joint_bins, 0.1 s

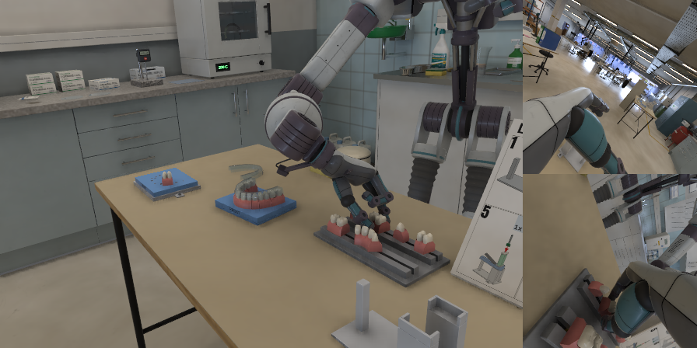R joints 57 22 -49 77 95 -89 -140, 648 36 42, 19 61 -77, -96 29 -1, 15, tips 21 32 153, 23 82 155, 9 54 93. L joints 40 33 0 124 45 -66 77, 715 221 464, 43 -81 -39, -89 -45 -5, 119, tips 21 13 152, 30 -130 154, 6 -130 154. Torso joints 527. Camera 1411 376 449, -71 -61 -34, -64 77 -6

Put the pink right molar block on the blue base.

128 128 128 128 128 128 128 21 128 129 128 128 126 128 128 128 128 128 128 128 128 128 128 128 255 128 128 128 128 128 128 128 128 128 128
